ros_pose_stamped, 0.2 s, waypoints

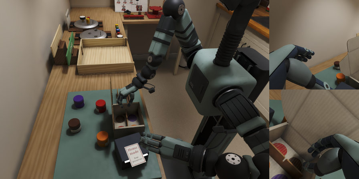R 453 -39 968, 12 20 -97, 99 7 13, 22, tips 13 22 105, 20 56 106, 5 57 105, -8 34 55. L 394 292 1156, 23 -71 -67, -91 8 -40, 81, tips 13 10 103, 18 -89 104, 3 -89 105, -11 -90 102. Base. Camera 534 580 1619, -15 -74 -66, -99 16 5
right_pose: {position: {x: 0.4527, y: -0.0394, z: 0.9682}, orientation: {x: -0.672, y: -0.731, z: -0.113, w: 0.024}}
right_gripper: {position: 0.0219}
right_thumb: {thumb_x: 0.0126, thumb_y: 0.0220, thumb_z: 0.1046}
right_index: {index_x: 0.0203, index_y: 0.0563, index_z: 0.1056}
right_middle: {middle_x: 0.0053, middle_y: 0.0567, middle_z: 0.1051}
right_ring: {ring_x: -0.0084, ring_y: 0.0338, ring_z: 0.0553}
left_pose: {position: {x: 0.3944, y: 0.2925, z: 1.1561}, orientation: {x: 0.558, y: -0.724, z: 0.383, w: 0.135}}
left_gripper: {position: 0.0806}
left_thumb: {thumb_x: 0.0126, thumb_y: 0.0103, thumb_z: 0.1033}
left_index: {index_x: 0.0178, index_y: -0.0890, index_z: 0.1043}
left_middle: {middle_x: 0.0034, middle_y: -0.0895, middle_z: 0.1053}
left_ring: {ring_x: -0.0106, ring_y: -0.0901, ring_z: 0.1021}
base: {forward: 0.0000, left: 0.0000, turn_left: 0.000}

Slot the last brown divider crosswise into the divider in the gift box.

right_pose: {position: {x: 0.4616, y: -0.1005, z: 0.9705}, orientation: {x: -0.675, y: -0.735, z: -0.052, w: -0.030}}
right_gripper: {position: 0.0222}
right_thumb: {thumb_x: 0.0127, thumb_y: 0.0218, thumb_z: 0.1046}
right_index: {index_x: 0.0203, index_y: 0.0564, index_z: 0.1056}
right_middle: {middle_x: 0.0053, middle_y: 0.0568, middle_z: 0.1050}
right_ring: {ring_x: -0.0083, ring_y: 0.0338, ring_z: 0.0554}
left_pose: {position: {x: 0.3949, y: 0.2924, z: 1.1560}, orientation: {x: 0.558, y: -0.724, z: 0.383, w: 0.136}}
base: {forward: -0.0001, left: 0.0000, turn_left: 0.000}
